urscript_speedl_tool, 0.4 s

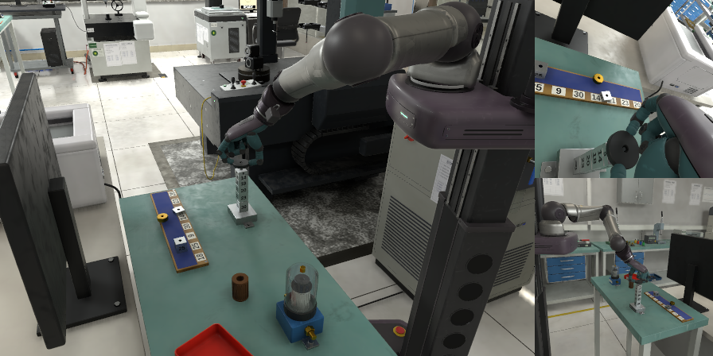R -60 456 917, 0 100 0, -99 0 11, 22, tips 17 21 107, 17 71 108, 6 45 63, -10 42 56, -22 42 51. Base. Camera 1455, 1 47 88, 100 -1 0

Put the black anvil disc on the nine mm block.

speedl(in_tool([0.000, 0.000, 0.027, 0.00, 0.00, 0.00]), a=5)
rq_move(237)
set_thumb([0.000, 0.000, 0.000])
set_index([0.000, 0.000, 0.000])
set_middle([0.000, 0.000, 0.000])
set_ring([0.000, 0.000, 0.000])
set_little([0.000, 0.000, 0.000])
set_base([0.000, 0.000, 0.000])
